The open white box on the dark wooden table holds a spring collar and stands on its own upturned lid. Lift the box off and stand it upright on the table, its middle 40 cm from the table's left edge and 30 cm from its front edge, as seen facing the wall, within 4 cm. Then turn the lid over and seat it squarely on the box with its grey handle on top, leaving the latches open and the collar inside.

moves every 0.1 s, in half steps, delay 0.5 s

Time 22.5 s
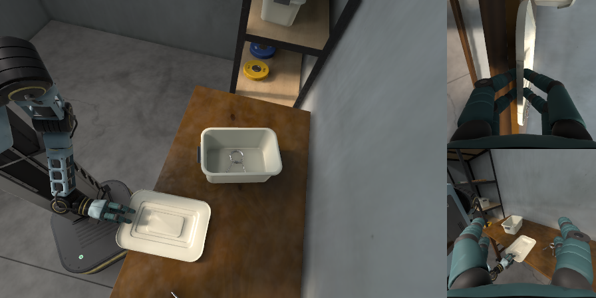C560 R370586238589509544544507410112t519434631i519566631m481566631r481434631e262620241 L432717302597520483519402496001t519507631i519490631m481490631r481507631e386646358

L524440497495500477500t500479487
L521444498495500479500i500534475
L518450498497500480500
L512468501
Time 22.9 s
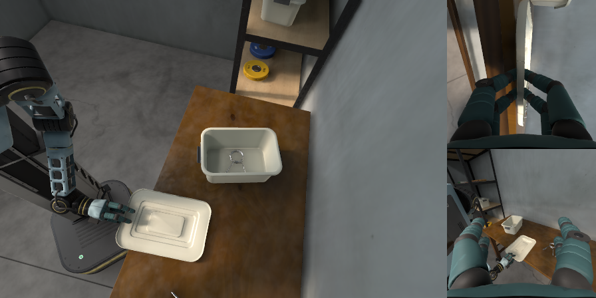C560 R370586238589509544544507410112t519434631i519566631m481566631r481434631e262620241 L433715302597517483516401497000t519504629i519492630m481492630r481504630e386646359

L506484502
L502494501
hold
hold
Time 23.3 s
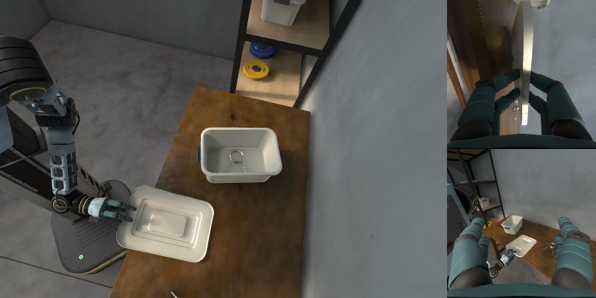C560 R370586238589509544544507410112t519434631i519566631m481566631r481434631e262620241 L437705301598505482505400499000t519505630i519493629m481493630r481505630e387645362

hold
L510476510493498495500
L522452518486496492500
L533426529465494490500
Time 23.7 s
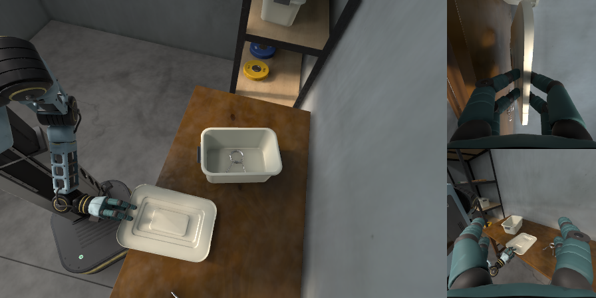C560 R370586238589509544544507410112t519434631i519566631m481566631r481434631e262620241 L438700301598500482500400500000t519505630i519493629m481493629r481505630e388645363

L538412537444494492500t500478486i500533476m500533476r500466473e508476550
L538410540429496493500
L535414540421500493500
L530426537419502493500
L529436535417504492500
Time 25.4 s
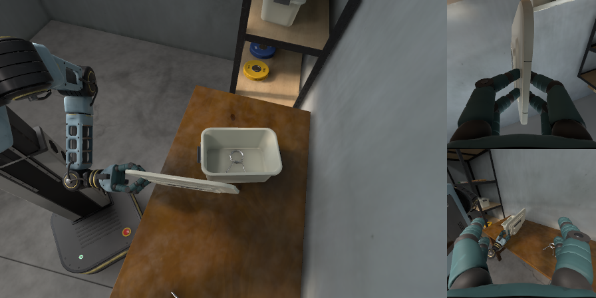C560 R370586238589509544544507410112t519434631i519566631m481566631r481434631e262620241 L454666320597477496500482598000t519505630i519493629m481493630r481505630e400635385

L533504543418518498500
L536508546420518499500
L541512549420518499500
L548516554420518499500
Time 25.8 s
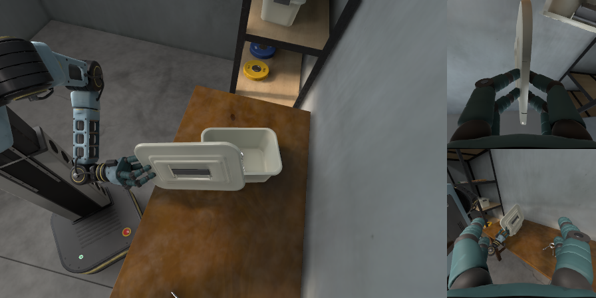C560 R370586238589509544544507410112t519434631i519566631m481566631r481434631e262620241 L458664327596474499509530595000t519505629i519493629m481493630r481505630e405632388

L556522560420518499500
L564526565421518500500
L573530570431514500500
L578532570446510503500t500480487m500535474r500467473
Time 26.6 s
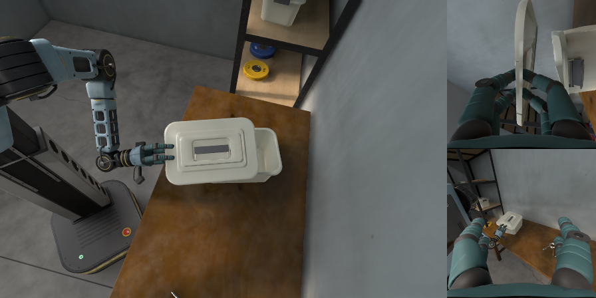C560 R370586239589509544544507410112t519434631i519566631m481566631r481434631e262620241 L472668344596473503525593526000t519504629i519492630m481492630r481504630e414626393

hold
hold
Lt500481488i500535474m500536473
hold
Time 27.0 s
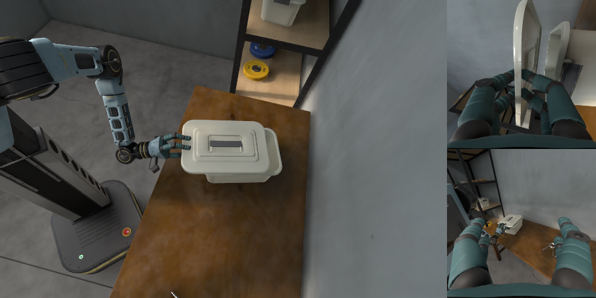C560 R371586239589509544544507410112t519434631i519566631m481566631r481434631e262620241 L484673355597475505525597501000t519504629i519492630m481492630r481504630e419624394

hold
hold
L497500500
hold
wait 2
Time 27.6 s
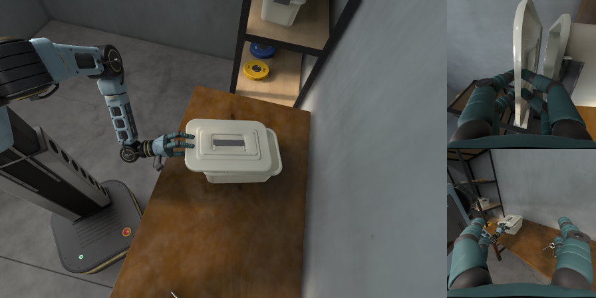C560 R371586239589509544544507410112t519434631i519566631m481566631r481434631e262620241 L486674356597476505524597501000t519504629i519492630m481492630r481504630e419624394

L500512500
L502524501
L502534501
L503536500
L500538500
L500538500
L499536502
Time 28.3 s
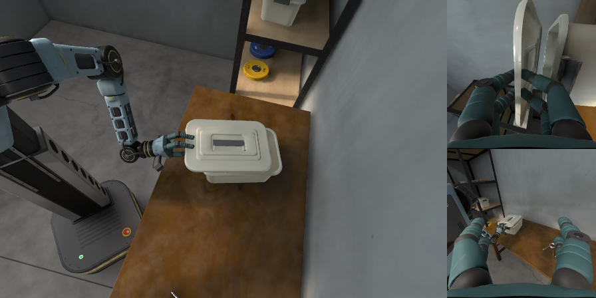C560 R371586239589509544544507410112t519434631i519566631m481566631r481434631e262620241 L486675356597476505524597501000t519504629i519492630m481492630r481504630e419625393

L500530500
L498520499t500481489i500535473m500536472r500468474
hold
hold
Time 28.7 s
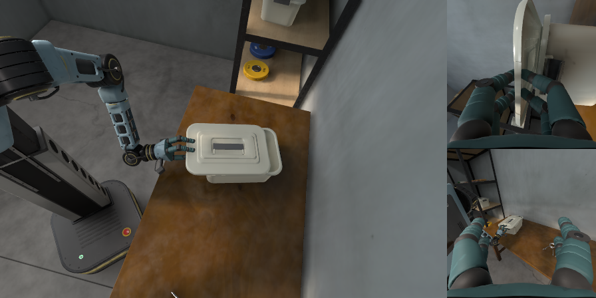C560 R371586239589509544544507410112t519434631i519566631m481566631r481434631e262620241 L486682356597476505524597501000t519504629i519492630m481492630r481504630e418629390

hold
L499502502t500486492i500528482m500529481r500474482
Lt500495498i500510495m500511495r500490495
L497502500t500501500i500499500m500499500r500501500
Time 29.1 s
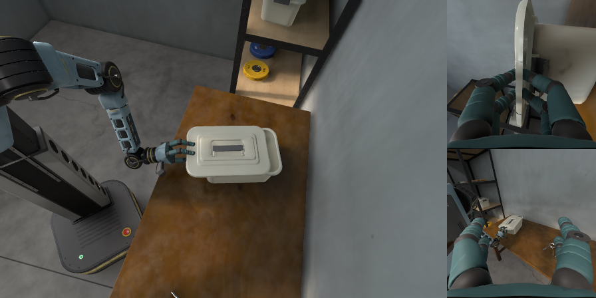C560 R371586239589509544544507410112t519434631i519566631m481566631r481434631e262620241 L486687356597475505525597501000t519504629i519492630m481492630r481504630e418633386

L496500502t500503500i500497500m500497500r500503500
L494500501t500505500i500495500m500495500r500505500
L490500500t500516501i500486500m500486500r500517500
L476498500t500516501r500517500
L461496499t500512501i500492500m500492500r500512500
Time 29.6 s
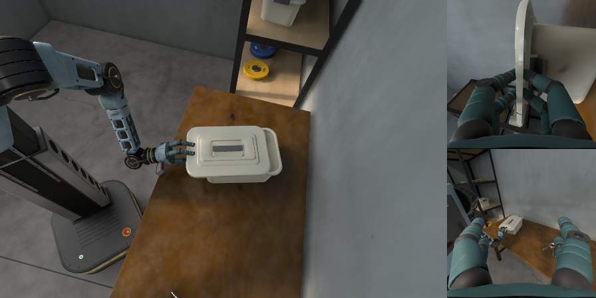C560 R371586239589509544544507410112t519434631i519566631m481566631r481434631e262620241 L486687356597476505524597501000t519505629i519491630m481491631r481505630e418634386

L447496499t500504501i500497500r500505501
L441494497
L448488497
L464480499
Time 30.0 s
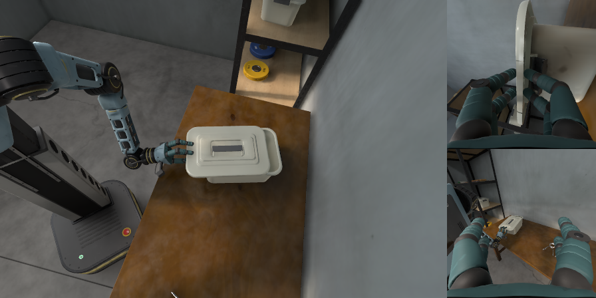C560 R371586239589509544544507410112t519434631i519566631m481566631r481434631e262620241 L485687356597476505524597501016t519515630i519483631m481483631r481514630e417634386

L483476500
L499476502
L513484502
L523492502
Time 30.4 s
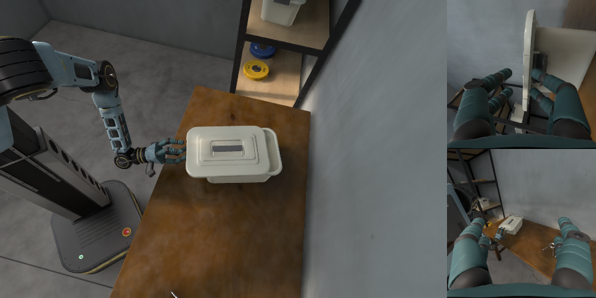C560 R370586239589509544544507410112t519434631i519566631m481566631r481434631e262620241 L476687355597476505524597501029t519522631i519478631m481478631r481522631e414633387

L533498502
L540500502
L545500503
L545500503t500501500
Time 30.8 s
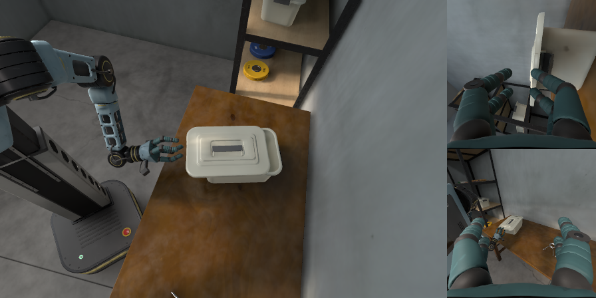C560 R370586239589509544544507410112t519434631i519566631m481566631r481434631e262620241 L473683355597476505524597501028t519522631i519478631m481478631r481522631e412630390

L540500502
L535500503
L526500501502500501500
L519498501
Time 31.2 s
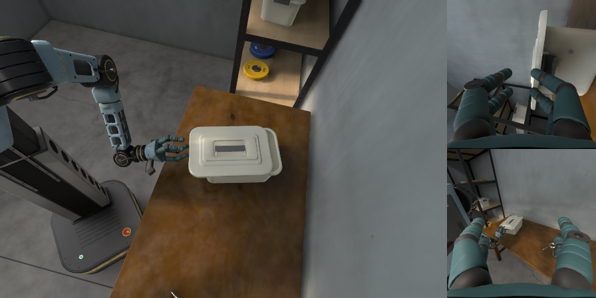C560 R370586239589509544544507410112t519434631i519566631m481566631r481434631e262620241 L479682356597475505525597501028t519522631i519478631m481478631r481522631e415630390

hold
L504500501
hold
hold
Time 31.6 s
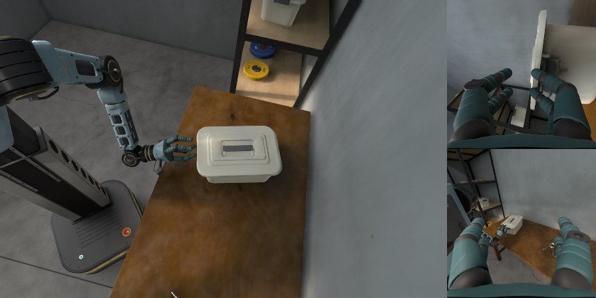C560 R371586239589509544544507410112t519434631i519566631m481566631r481434631e262620241 L486682356597475505525597501029t519523631i519478631m481478631r481522631e418630389

hold
L502500501
L504500501
L506498502
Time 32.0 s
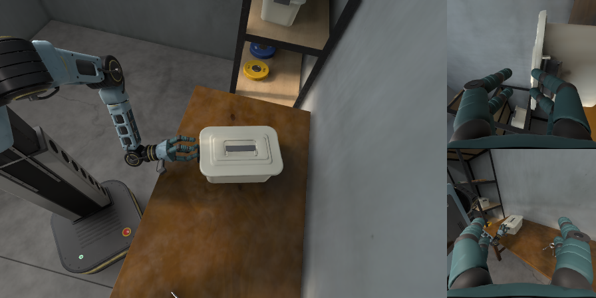C560 R371586239589509544544507410112t519434631i519566631m481566631r481434631e262620241 L488682356597476505524597502029t519523631i519478631m481478631r481522631e419630389

L504498501
hold
L502500501
hold
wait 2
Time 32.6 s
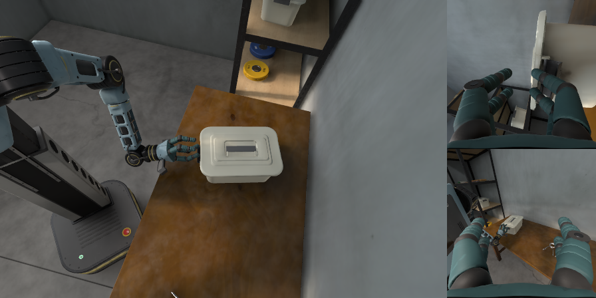C560 R370586239589509544544507410112t519434631i519566631m481566631r481434631e262620241 L488682356597476505524597502029t519523631i519478631m481478631r481522631e419630389

hold
L502500501
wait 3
L478502499t500513500i500488500m500488500r500512500
L454504499499500502500t500518499i500485500m500485500r500515499
L431508497498500506500t500514500r500514500
L421510497499500509500t500505500
L416514497501500513500i500497500m500497500r500503500
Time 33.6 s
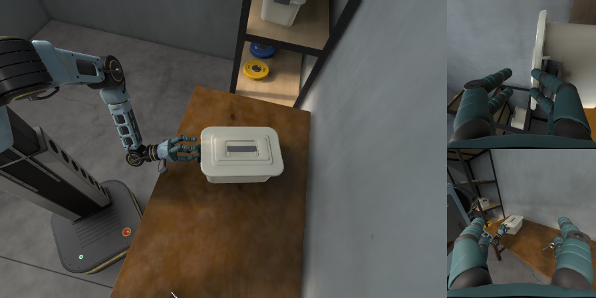C560 R370586239589509544544507410112t519434631i519566631m481566631r481434631e262620241 L489682356597476505524597502029t519523631i519478631m481478631r481522631e419630389

L418518498501500513500
L432518498500500510500
L450516498
L471510499
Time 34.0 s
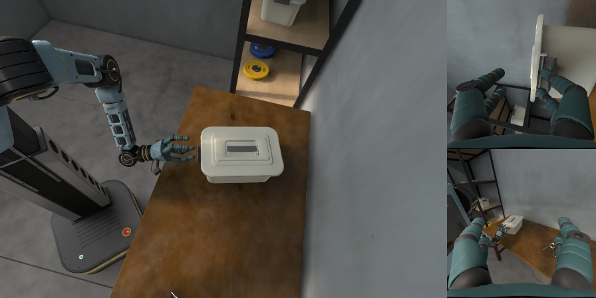C560 R371586239589509544544507410112t519434631i519566631m481566631r481434631e262620241 L481683356597478505522598501057t519538631i519465631m481465631r481535631e417630390

hold
hold
hold
hold
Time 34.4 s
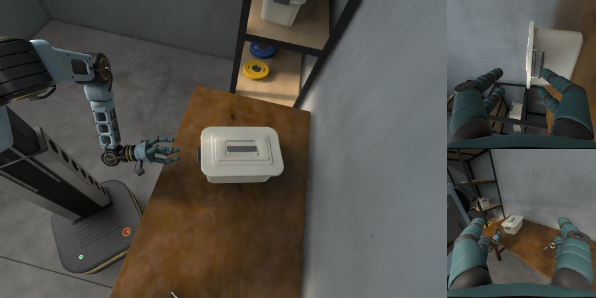C560 R370586239589509544544507410112t519434631i519566631m481566631r481434631e262620241 L468686355599485505515599501058t519537631i519463631m481463631r481537631e410629391

hold
hold
hold
hold
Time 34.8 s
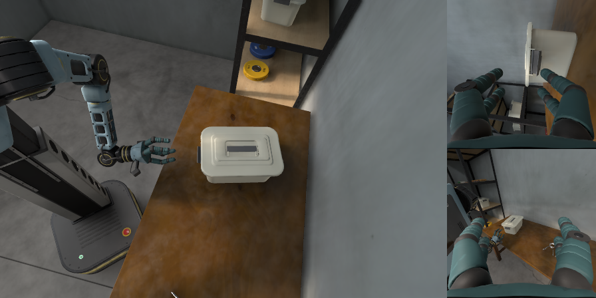C560 R370586239589509544544507410112t519434631i519566631m481566631r481434631e262620241 L465687355599485505515599501058t519537631i519463631m481463631r481537631e408630391

hold
hold
hold
hold
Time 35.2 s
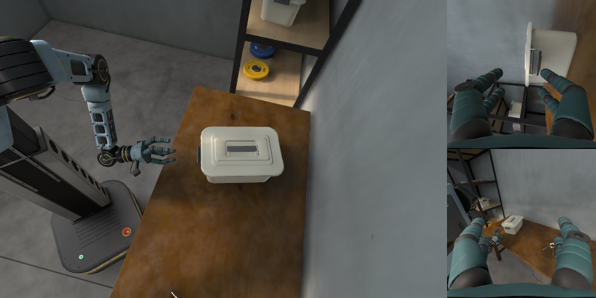C560 R370586239589509544544507410112t519434631i519566631m481566631r481434631e262620241 L465687355599485505515599501058t519537631i519463631m481463631r481537631e408630391

hold
hold
hold
hold
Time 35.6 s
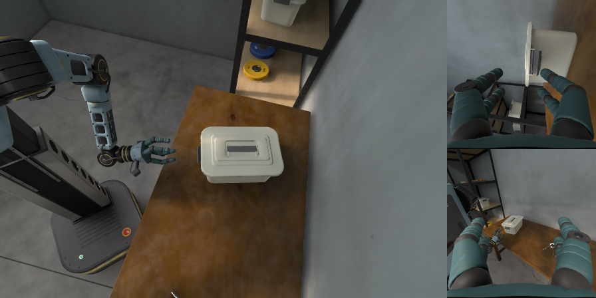C560 R370586239589509544544507410112t519434631i519566631m481566631r481434631e262620241 L465687355599485505515599501058t519537631i519463631m481463631r481537631e408630391

done
